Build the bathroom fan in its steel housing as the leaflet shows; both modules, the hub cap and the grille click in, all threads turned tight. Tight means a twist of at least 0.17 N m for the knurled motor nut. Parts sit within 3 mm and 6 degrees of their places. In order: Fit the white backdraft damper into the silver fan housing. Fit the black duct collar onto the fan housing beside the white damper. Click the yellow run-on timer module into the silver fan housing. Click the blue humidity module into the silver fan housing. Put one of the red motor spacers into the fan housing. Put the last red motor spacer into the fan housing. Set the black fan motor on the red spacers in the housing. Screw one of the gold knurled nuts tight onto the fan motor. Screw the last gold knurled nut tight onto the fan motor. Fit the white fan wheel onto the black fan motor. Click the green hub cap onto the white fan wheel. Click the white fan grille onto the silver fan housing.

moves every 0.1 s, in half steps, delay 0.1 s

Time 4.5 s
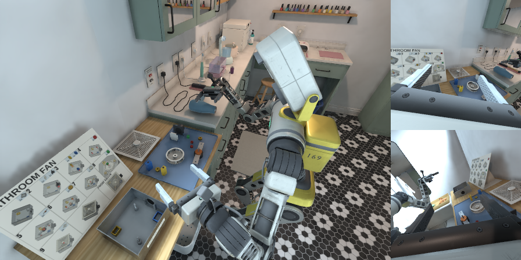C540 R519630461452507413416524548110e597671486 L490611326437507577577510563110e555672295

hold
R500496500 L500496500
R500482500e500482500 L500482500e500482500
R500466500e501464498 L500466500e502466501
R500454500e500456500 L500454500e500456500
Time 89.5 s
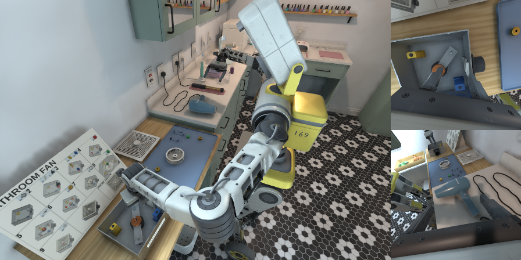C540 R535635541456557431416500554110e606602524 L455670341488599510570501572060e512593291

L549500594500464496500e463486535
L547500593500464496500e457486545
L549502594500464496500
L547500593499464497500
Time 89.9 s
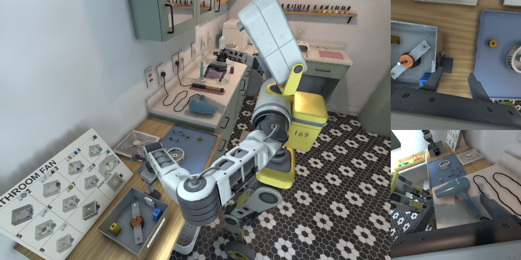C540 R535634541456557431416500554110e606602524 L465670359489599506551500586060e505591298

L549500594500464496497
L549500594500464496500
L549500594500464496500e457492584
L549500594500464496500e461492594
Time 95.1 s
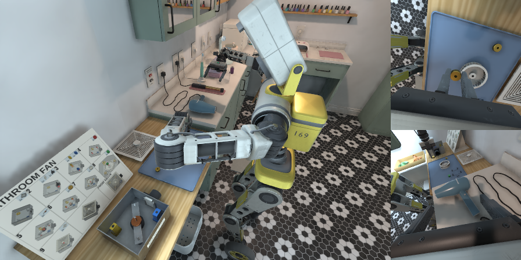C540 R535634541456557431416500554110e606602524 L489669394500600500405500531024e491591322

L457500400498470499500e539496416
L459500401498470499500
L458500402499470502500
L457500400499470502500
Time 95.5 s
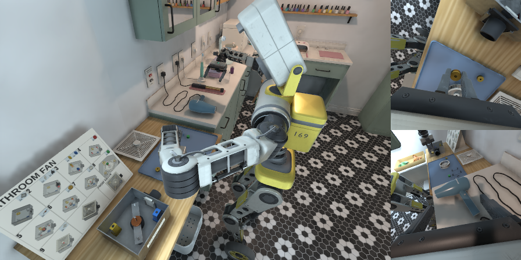C540 R535635541456557431416500554110e606603524 L479669372501600500400501509024e500591304

L457500400498470499500
L459500401498470499500e545504451
L459500401500470500500e542504458
L459500401499470502500e539504466
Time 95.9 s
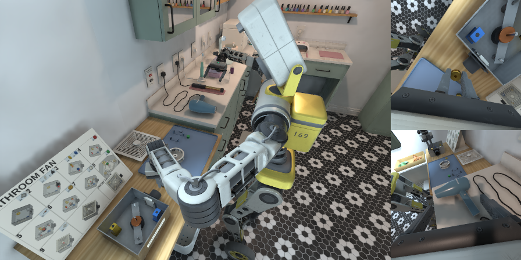C540 R535634541456557431416500554110e606602524 L471669352501600500401501488024e508593294

L459502401497470501500
L458500402500470500500
L458502402500470500500
L458508402498470499500
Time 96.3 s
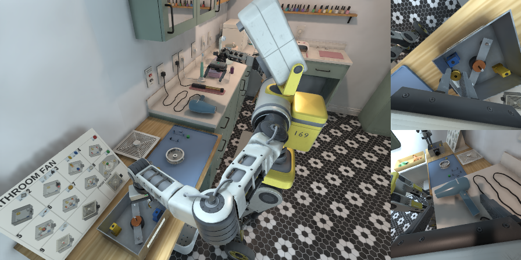C540 R535635541456557431416500554110e606602524 L460669327501600501407501463024e517594287

L461516408497472501500
L471526431499478502500
L483534455499486502500
L491530479
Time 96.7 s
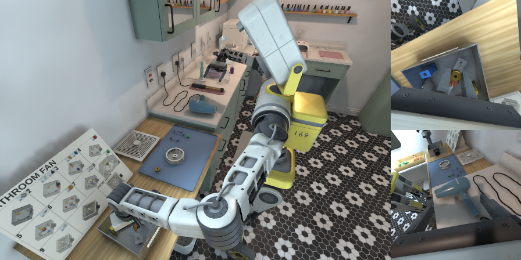C540 R535634541456557431416500554110e606602524 L453674310501600500416501446024e517596287

L496518494500498500500
L500508500
hold
hold
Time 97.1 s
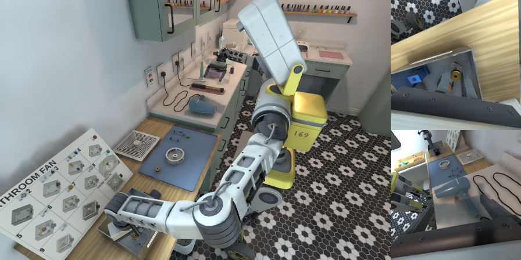C540 R535635541456557431416500554110e606602524 L452678308500600500417500445024e516596288

hold
hold
L502508501
L503518499
L503520499499500502500
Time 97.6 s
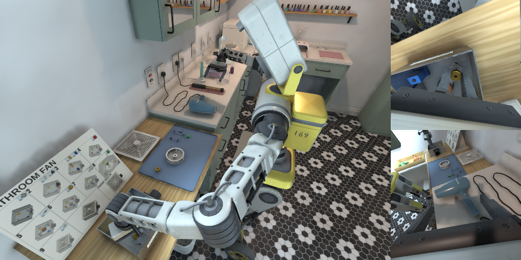C540 R535635541456557431416500554110e606602524 L453679308500600500417500445024e516596288

L500516500
L500510500
hold
hold
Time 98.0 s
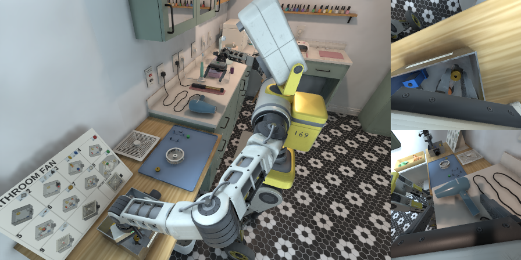C540 R535635541456557431416500554110e606602524 L453682308500600500417500445024e515597288

hold
L500504500
L500508500500508500500
L500508500500544500500
L500504500500582500500e496496500
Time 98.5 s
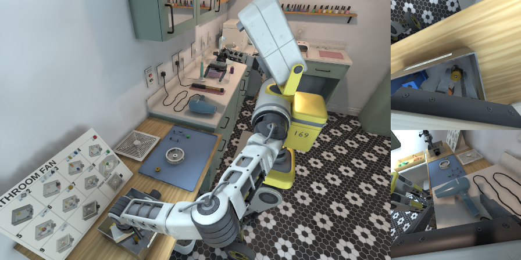C540 R535634541456557431416500554110e606602524 L453683308500600500410500457024e515597288

L500504500500598500500
L502504501500602500500
L502504501500604500500
L502504501500604500500
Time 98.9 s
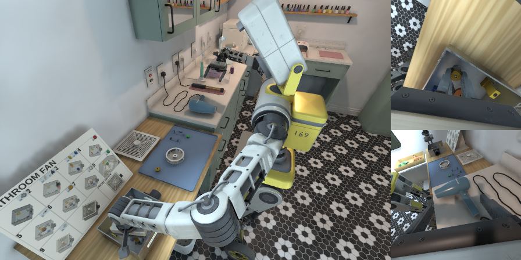C540 R535635541456557431416500554110e606602524 L452683308500600500405500531024e515597288

L502504501500604500500
L504504501500604500500
L504504500500604500500
L504504500500602500500e496496499
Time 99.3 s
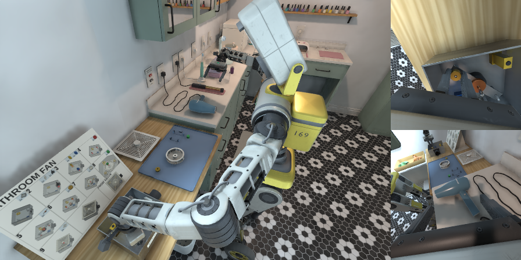C540 R535635541456557431416500554110e606602524 L452683308499600500454499589024e515598288

L504504500498602499500
L504504500498604499500
L505504498499604497500
L505504498499604497500
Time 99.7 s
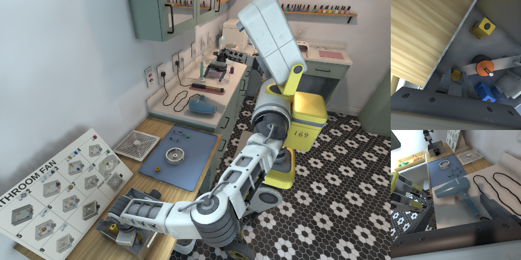C540 R535635541456557431416500554110e606602524 L452683308499600500529500596024e515597288

L505504498498604499500
L503504497498602499500
L503504497498602499500
L504504495498604499500e498498499
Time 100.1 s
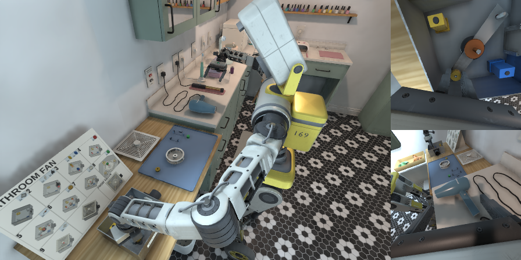C540 R535635541456557431416500554110e606602524 L452683309499600500588500548024e515598288

L504504495498604499500
L504504495498602499500
L502504494498602499500
L501504496498604499500
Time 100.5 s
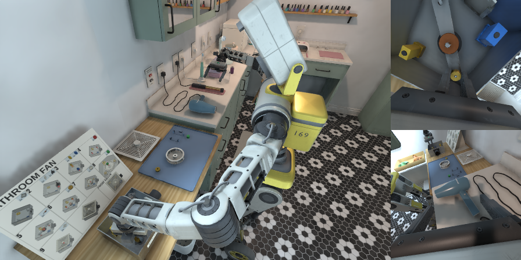C540 R535635541456557431416500554110e606602524 L453683309500600501596500472024e515598288

L501504496498604499500
L501504496498602499500e496494500
L500504496500602500500
L500504496500604500500
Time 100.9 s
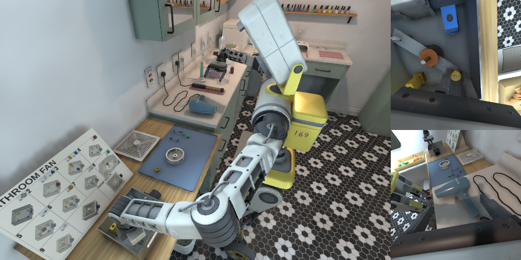C540 R535635541456557431416500554110e606602524 L453683309500600501549500413024e515597288

L500506496499604502500
L499506497499596502500
L499504497499560502500
hold
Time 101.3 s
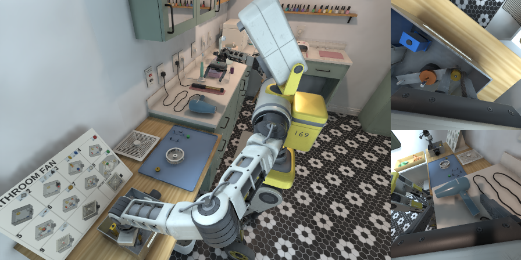C540 R535635541456557431416500554110e606602524 L453683308500600500487500401024e515598288

hold
L499504497498500499500
hold
hold
